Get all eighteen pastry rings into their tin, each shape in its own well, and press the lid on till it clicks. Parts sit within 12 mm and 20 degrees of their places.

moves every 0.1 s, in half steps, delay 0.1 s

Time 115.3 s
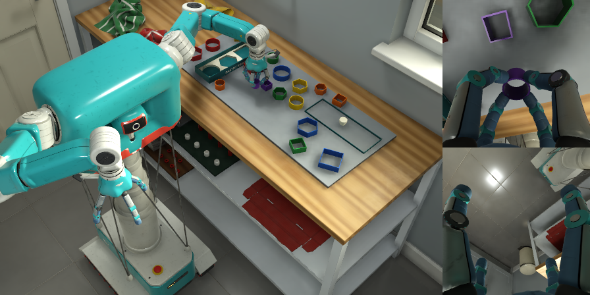C548 R434767441500600500575500566126t500427623i572500623m500572623r428500623e365737436 L529842643501600500593499464029t500521623i521500622m500479622r479500623e467794682

L416498568e380524485
L416498568e385510478
L416498568500498500500e389516466
L415498567e393510460
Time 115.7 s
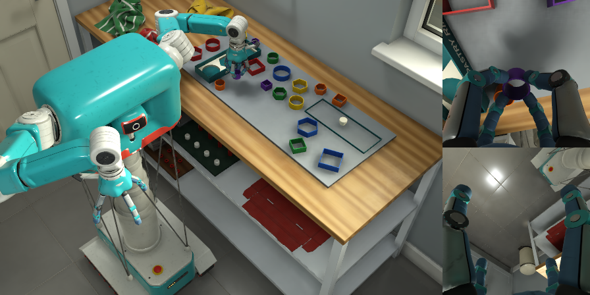C548 R434767441500600500575500566126t500427623i572500623m500572623r428500623e365737436 L508842660500600500594500465029t500521623i521500622m500479622r479500623e435800676

L418500562e406508456
L425500557i489501496r512501495e425514453
L440504545e443516459
L459508532e464510471
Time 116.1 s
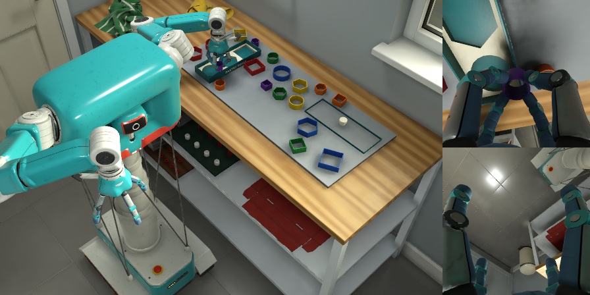C548 R434767441500600500575499566126t500427623i572500623m500572623r428500623e365737436 L491842672501600500594499466029t500521623i521500622m500479622r479500622e418802666

L477508518500498500500e483508483
hold
hold
hold
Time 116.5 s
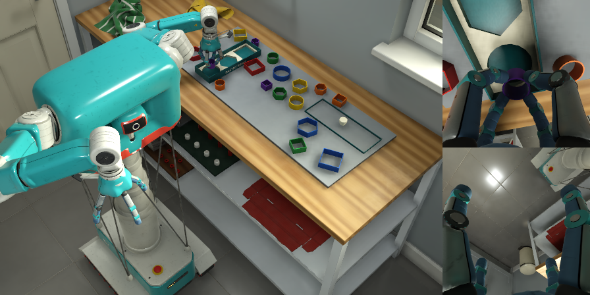C548 R434767441500600500575500566126t500427623i572500623m500572623r428500623e365737436 L486844675501600500594499466029t500521623i521500622m500479622r479500622e416803664

L500498500
hold
L501500498
hold
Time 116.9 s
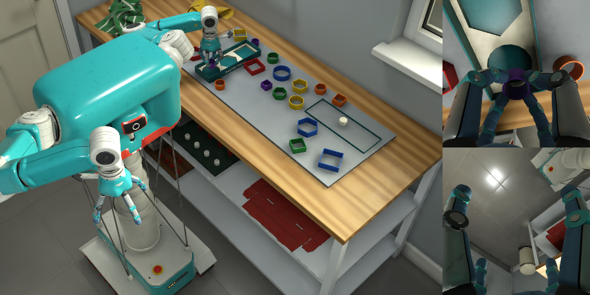C548 R434767441500600500575499566126t500427623i572500623m500572623r428500623e365737436 L486844675501600500594499466029t500521623i521500622m500479622r479500622e416803664

hold
hold
L499504512499500502500
L496512522500500503500
L497520518
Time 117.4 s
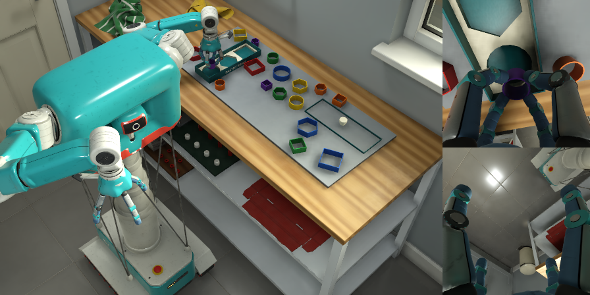C548 R434767441500600500575499566126t500427623i572500623m500572623r428500623e365737436 L486845677500600500594500466029t500521623i521500622m500479622r479500622e416803664

L498526506
L500528500
L498526499
L500520500e501522488
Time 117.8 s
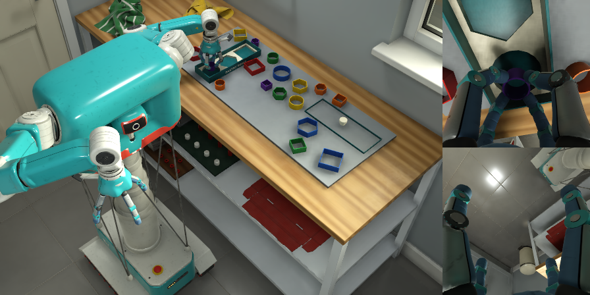C548 R434767441500600500575499566126t500427623i572500623m500572623r428500623e365737436 L486851678499600500594501466029t500521623i521500622m500479622r479500622e416806663

L500514500t500494497i492501497m500509496r509501496e504526488
L500508500t500498499i497500499m500503499r503500499e501518491
Lt500501500i501500500m500499500r499500500
Lt500502500i502500500m500498500r498500500
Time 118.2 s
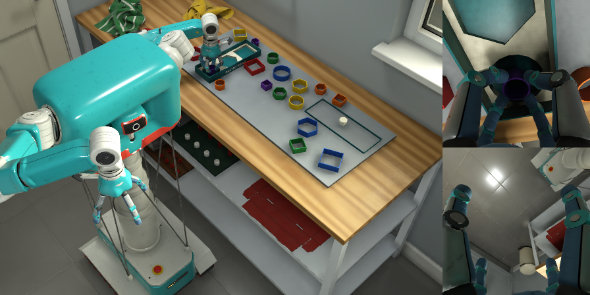C548 R434767441500600500575499566126t500427623i572500623m500572623r428500623e365737436 L486854678499600500594501466031t500522623i522500623m500478623r478500623e416810661

Lt500503500i503500500m500497500r497500500
Lt500503500i503500500m500497500r497500500
hold
L500496500t500502500i502500500m500498500r498500500
L500476500i502500500m500498500r498500500
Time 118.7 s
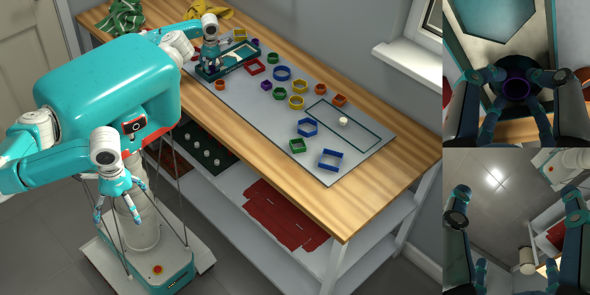C548 R434767441500600500575499566126t500427623i572500623m500572623r428500623e365737436 L486854678499600500594501466038t500526623i526500623m500474623r474500623e416810661

L504456498500502500500t500503500i503500500m500497500r497500500
L524458490500510500500
L550472479500518500500
L573486467500522500500
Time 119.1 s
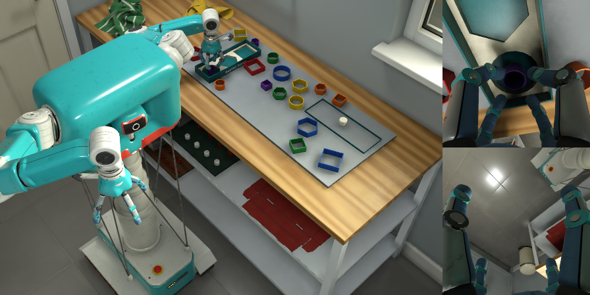C548 R433767441500600500575499566126t500427623i572500623m500572623r428500623e365737436 L488847677499600500593501463043t500528623i528500623m500472623r472500623e418807664

L588494460498524499500e587516536
L592496458498524499500e598516531
L595498457500522500500e602514527
L595498457500522500500e606510520
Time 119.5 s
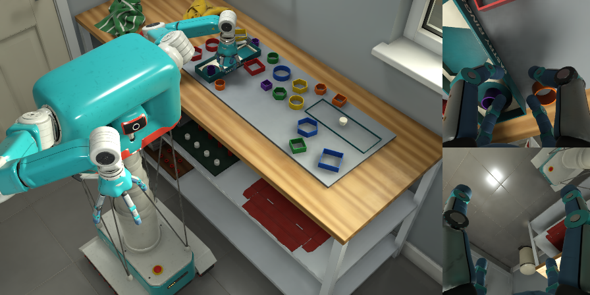C548 R434767441500600500575499566126t500427623i572500623m500572623r428500623e365737436 L506845669500600500585500448044t500529623i529500623m500471623r471500623e436809672

L595498457500522500500e603504515
L594498459500522500500e599478520
L591498460501524498500e597474513
L583502461498524499500
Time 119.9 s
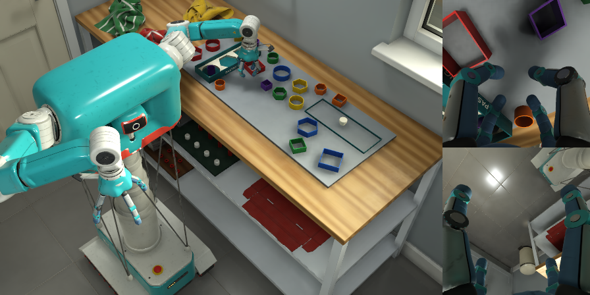C548 R434768441500600500575500566126t500427623i572500623m500572623r428500623e365737436 L529845660499600500574501433044t500529623i529500623m500471623r471500623e464806678

L573506467498522499500
L551510477498520499500
L528512488501518498500
L511508495501510498500
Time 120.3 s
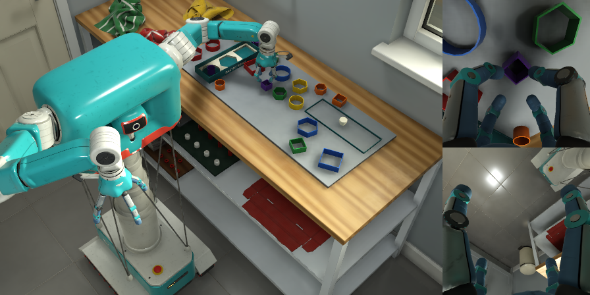C548 R434768441500600500575499566126t500427623i572500623m500572623r428500623e365737436 L543847653500600500562500422044t500529623i529500623m500471623r471500623e476806676

hold
L500498500
hold
L499498502
L496504502
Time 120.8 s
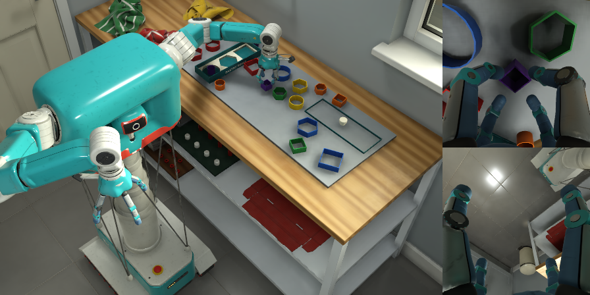C548 R434767441500600500575499566126t500427623i572500623m500572623r428500623e365737436 L544848653500600500560500420044t500529623i529500623m500471623r471500623e476806676

L494510505
L494516505
L496520502
L500518500
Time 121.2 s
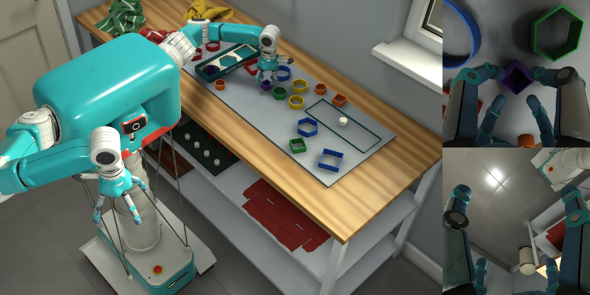C548 R434767441500600500575499566126t500427623i572500623m500572623r428500623e365737436 L543852654500600500560500420044t500529623i529500623m500471623r471500623e475807676

L500516500t500497500i497500500m500504500r503500500
L500510500t500496500i496500500r504500500
L500504500i496500500m500504500r504500500
Lt500496500i496500500m500504500r504500500
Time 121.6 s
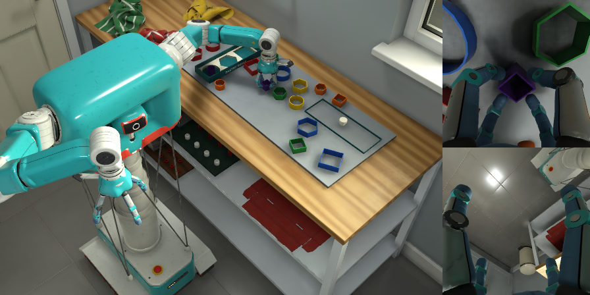C548 R434767441500600500575499566126t500427623i572500623m500572623r428500623e365737436 L543855654500600500560500420038t500525623i526500623m500475623r474500623e475808676

Lt500496500i496500500m500504500r504500500
Lt500498500i498500500m500502500r502500500
Lt500497499i495500498m500505498r505500498
L499496502t500494497i490500496m500510496r510500496
L499476502t500492497i487500495m500513495r513500495
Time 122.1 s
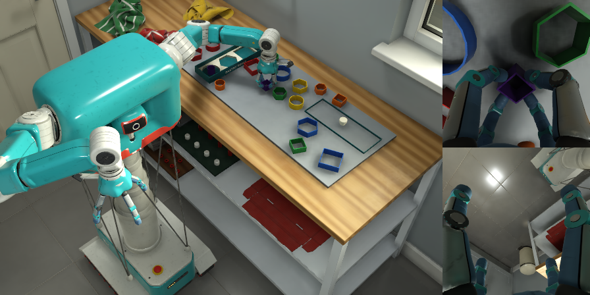C548 R434767441500600500575500566126t500427623i572500623m500572623r428500623e365737436 L543855654500600500560500420031t500522623i522500622m500478623r478500622e474808676

L498454503
L494446515i489500496r511500496
L488450533
L478464561499498502500t500493497e469484512
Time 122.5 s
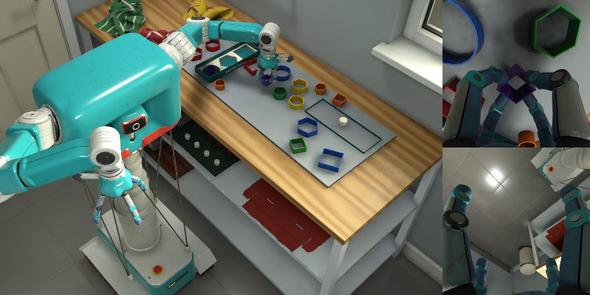C548 R434768441500600500575500566126t500427623i572500623m500572623r428500623e365737436 L543846656500600500560500420029t500522622i521500622m500479622r479500622e473803678

L472478583e456486513
L468488593500498500500e450488511
L466494594500498500500
L466498594500496500500
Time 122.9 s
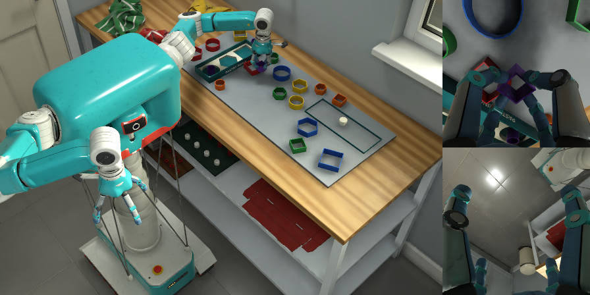C548 R434767441500600500575500566126t500427623i572500623m500572623r428500623e365737436 L536842673500600500561500421029t500522622i521500622m500479622r479500622e464800680

L468500593
L468498593500498500500
L468498593501498498500
L472500583503496500500
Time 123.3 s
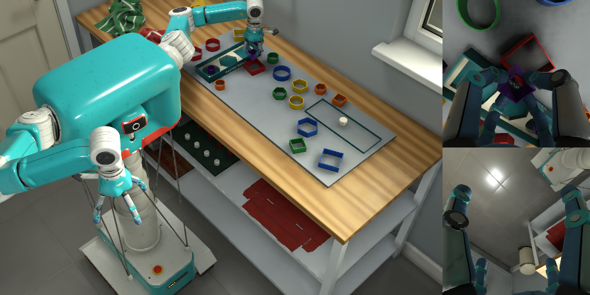C548 R434767441500600500575500566126t500427623i572500623m500572623r428500623e365737436 L529842693500600499563499422029t500522622i521500622m500479622r479500622e457796681

L476502571e492496501
L483506552500498500500
L489508532500498500500
L495504514
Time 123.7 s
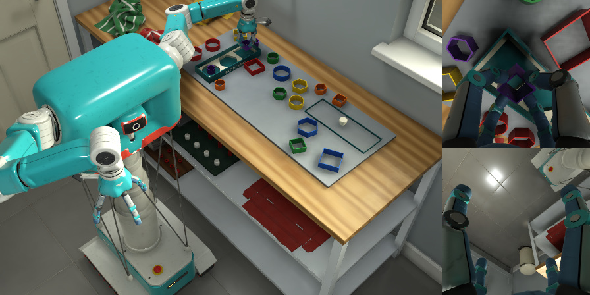C548 R434767441500600500575499566126t500427623i572500623m500572623r428500623e365737436 L524843707500600499564499424029t500522622i521500622m500479622r479500622e456796682

hold
hold
L500498500
L500500500
L499512502
